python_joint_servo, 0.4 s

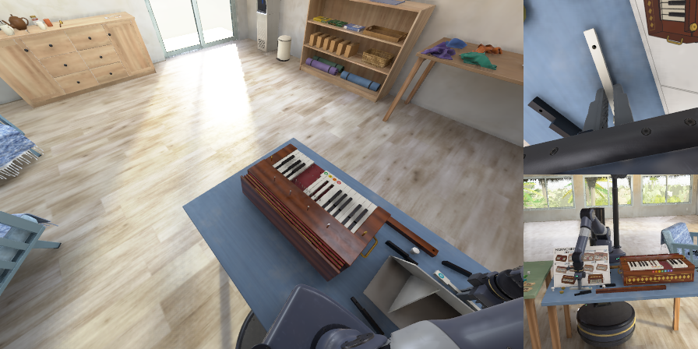R joints 34 63 74 0 44 -105, 489 -293 17, 0 0 -100, -94 34 0, 11. Torso joints 495. Base. Camera 2 199 775, 50 38 -78, 61 -79 0
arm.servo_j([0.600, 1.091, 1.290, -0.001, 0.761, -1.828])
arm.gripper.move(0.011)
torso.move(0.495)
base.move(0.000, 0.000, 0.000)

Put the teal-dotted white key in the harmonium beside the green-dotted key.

arm.servo_j([0.599, 1.080, 1.292, -0.001, 0.770, -1.827])
arm.gripper.move(0.000)
